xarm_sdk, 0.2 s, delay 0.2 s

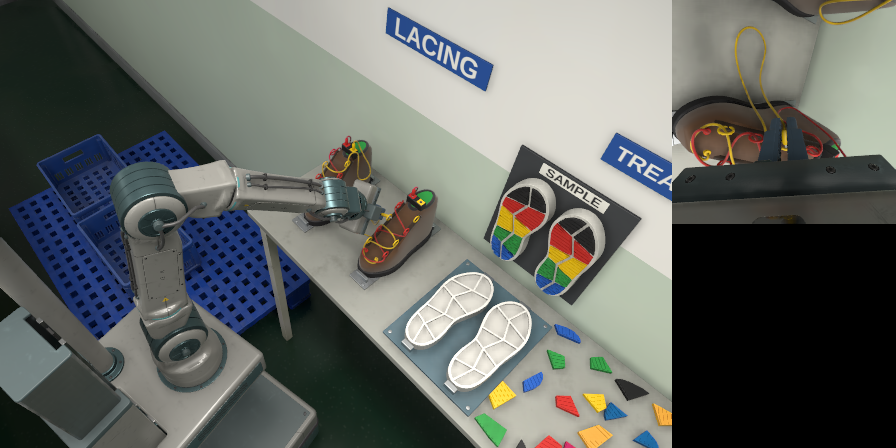R 544 -193 133, 65 -15 -75, 76 13 64, 7. Camera -97 -545 1034, 49 36 -79, 59 -80 0
arm.set_servo_cartesian([544.3, -193.3, 132.9, 139.6, 11.3, 90.2])
arm.set_gripper_position(50)

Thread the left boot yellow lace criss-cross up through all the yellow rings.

arm.set_servo_cartesian([544.2, -203.9, 133.9, 139.6, 11.3, 90.2])
arm.set_gripper_position(0)
